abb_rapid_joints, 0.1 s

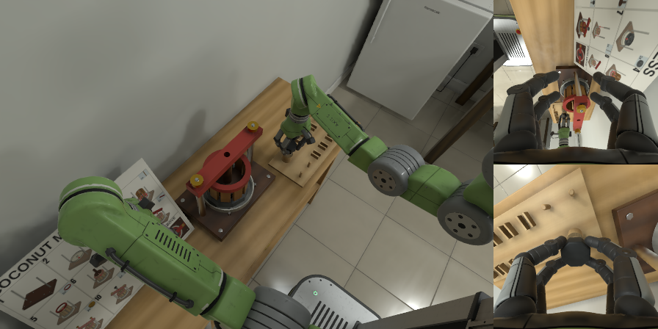R joints 13 -6 64 40 138 122 58, 524 -300 91, 0 0 -100, 39 92 0, 26, tips 19 -20 145, 18 21 145, -18 21 145, -18 -21 145. L joints 11 6 81 32 133 153 -67, 571 221 294, 11 -26 -96, 99 2 11, 50, tips 19 33 146, 18 -33 146, -18 -34 146, -18 33 146. Torso joints 733. Base. Camera 293 300 928, 30 -45 -84, -78 -62 5
T_ROB_R: MoveAbsJ [13.1,-5.8,64.3,40.0,138.1,121.7,58.0], vmax, fine, tool0;
T_ROB_R: g_MoveTo 25.7;
T_ROB_R: Set_thumb [19.4,-20.4,145.3];
T_ROB_R: Set_index [18.4,21.2,145.2];
T_ROB_R: Set_middle [-18.4,20.6,145.2];
T_ROB_R: Set_ring [-18.4,-21.3,145.5];
T_ROB_L: MoveAbsJ [10.9,5.5,81.5,32.4,133.0,153.4,-67.2], vmax, fine, tool0;
T_ROB_L: g_MoveTo 49.9;
T_ROB_L: Set_thumb [18.8,33.2,146.2];
T_ROB_L: Set_index [18.4,-32.7,146.5];
T_ROB_L: Set_middle [-18.4,-33.6,146.4];
T_ROB_L: Set_ring [-18.4,32.7,146.4];
Set_torso [732.8];
Set_base [0.0,0.0,0.0];

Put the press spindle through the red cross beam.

T_ROB_R: MoveAbsJ [13.1,-5.8,64.4,40.0,138.0,121.8,57.9], vmax, fine, tool0;
T_ROB_R: g_MoveTo 10.7;
T_ROB_R: Set_thumb [18.6,8.1,130.8];
T_ROB_R: Set_index [18.4,-19.5,122.1];
T_ROB_R: Set_middle [-18.4,-19.6,122.1];
T_ROB_R: Set_ring [-18.4,19.9,121.3];
T_ROB_L: g_MoveTo 50.2;
T_ROB_L: Set_index [18.4,-32.9,146.5];
T_ROB_L: Set_middle [-18.4,-33.9,146.5];
T_ROB_L: Set_ring [-18.4,32.8,146.2];
